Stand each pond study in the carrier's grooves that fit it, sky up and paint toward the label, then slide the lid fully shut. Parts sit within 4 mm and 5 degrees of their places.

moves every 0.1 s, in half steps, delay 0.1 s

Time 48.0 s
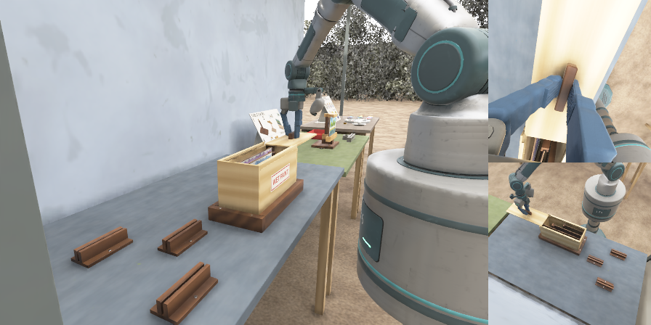C514 R548545534500600500589500454015e571430457

R489496474
R489496472
R489498470
R485498467
R480496458
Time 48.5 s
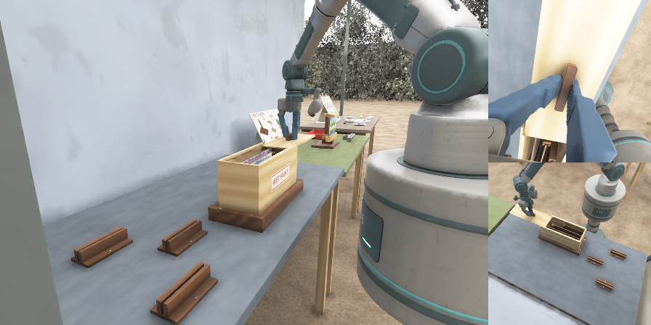C514 R545546527500600500588500453015e569426453

R475496450
R471494436
R465496426
R461496421
R460496421
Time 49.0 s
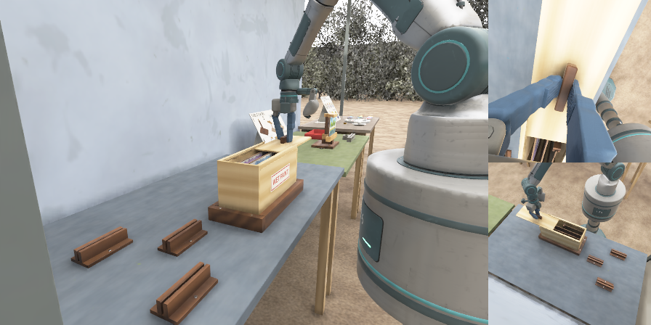C514 R537546513500600500588500453015e565419446

R460496421
R462496420
R462496420
R463496422
R462496423
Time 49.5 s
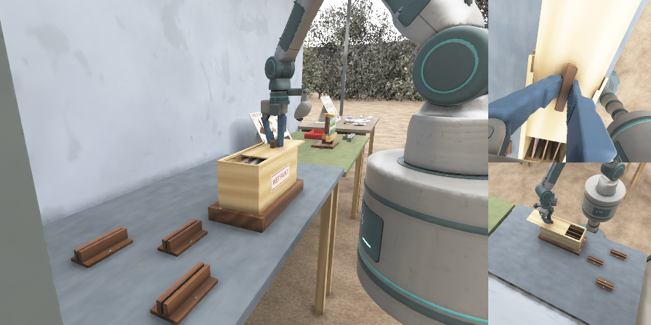C514 R526546492500600500589500454015e560413435

R462496423
R466496427
R472496438
R479496457
R488496473
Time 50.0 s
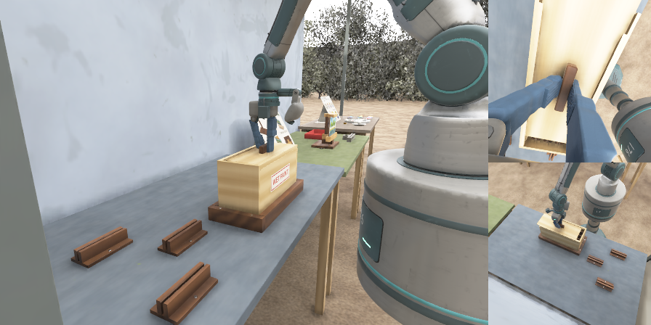C514 R516546473500600500589500454015e555408425

R492496481
R496496484
R498496488
hold
hold
